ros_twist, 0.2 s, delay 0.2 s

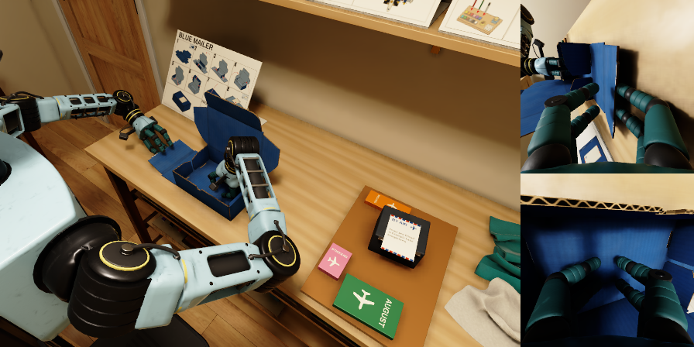R 490 -29 21, 0 38 -93, 0 93 38, 19, tips 19 -16 129, 19 20 131, -19 20 131, -19 -15 130. L 497 246 30, -2 -88 -48, 1 48 -88, 21, tips 18 19 131, 19 -19 131, -19 -19 131, -19 19 131. Base. Camera 40 -485 743, 57 40 -72, 59 -81 2

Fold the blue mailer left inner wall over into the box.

right_twist: {linear: {x: 0.000, y: 0.000, z: 0.000}, angular: {x: 0.00, y: 0.00, z: 0.00}}
right_gripper: {position: 0.023}
right_thumb: {thumb_x: 0.000, thumb_y: 0.000, thumb_z: 0.000}
right_index: {index_x: 0.000, index_y: 0.000, index_z: 0.000}
right_middle: {middle_x: 0.000, middle_y: 0.000, middle_z: 0.000}
right_ring: {ring_x: 0.000, ring_y: 0.000, ring_z: 0.000}
left_twist: {linear: {x: 0.000, y: 0.000, z: 0.000}, angular: {x: 0.00, y: 0.00, z: 0.00}}
left_gripper: {position: 0.020}
left_thumb: {thumb_x: 0.000, thumb_y: -0.011, thumb_z: 0.002}
left_index: {index_x: 0.000, index_y: 0.015, index_z: 0.000}
left_middle: {middle_x: 0.000, middle_y: 0.012, middle_z: 0.000}
left_ring: {ring_x: 0.000, ring_y: -0.015, ring_z: 0.000}
cmd_vel: {linear: {x: 0.000, y: 0.000}, angular: {z: 0.00}}
